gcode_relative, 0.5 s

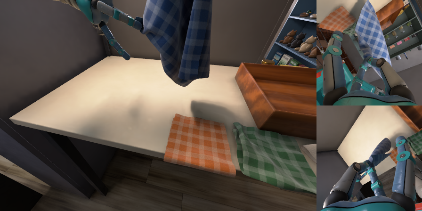R 471 24 424, 46 9 -88, -89 2 -46, 0, tips 0 -4 124, 76 0 122, 0 3 127, -76 0 122. L 470 151 238, 0 -92 -39, 98 9 -20, 0, tips 0 0 122, 75 0 122, 0 -8 126, -83 0 119. Base. Head 14 40. Camera 158 21 280, 74 19 -65, 25 -97 0

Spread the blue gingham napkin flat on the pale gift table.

T1 G91 G1 X-2.0 Y8.8 Z8.8 A1.0 B-0.6 C0.2 S0.0
T2 G91 G1 X-1.7 Y-21.9 Z-13.8 A-7.9 B-3.3 C-2.4 S0.0
